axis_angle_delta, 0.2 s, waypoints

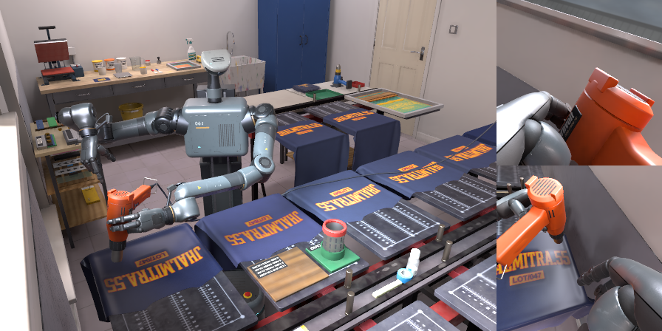R 395 -404 312, -22 33 -92, 93 -22 -31, 71, tips 17 -13 122, 29 105 124, 6 44 75, -13 40 67. L 643 -291 242, -12 -97 -23, -91 20 -35, 74, tips 17 -5 124, 28 -100 126, 6 -92 125, -14 -43 56. Base. Camera 1681 111 937, -90 2 -44, 3 100 -2

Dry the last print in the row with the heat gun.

right position: -0.1 0.0 0.1; rotation: -0.59 -0.81 0.00 0.1; gripper: 7.0; thumb: 0.0 0.0 0.0; index: 0.0 0.0 0.1; middle: 0.0 0.1 0.0; ring: 0.0 0.0 0.0
left position: 0.3 1.9 0.2; rotation: 0.21 0.95 -0.21 2.1; gripper: 5.9; thumb: 0.8 -4.9 -1.1; index: 0.2 1.4 0.3; middle: -0.3 2.5 -0.4; ring: 0.0 0.0 0.0
base: 0.0 0.0 0.0
